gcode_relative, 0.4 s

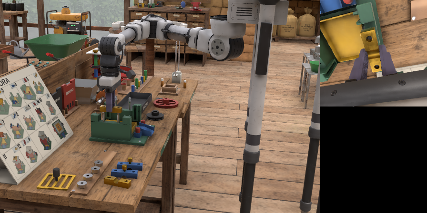R 633 191 932, 1 0 -100, 0 100 0, 22. Base. Camera 191 1586 1399, 17 -94 -30, -98 -19 2

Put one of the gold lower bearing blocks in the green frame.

G91 G1 X0.2 Y0.1 Z-34.7 A0.0 B0.0 C0.0 S0.0
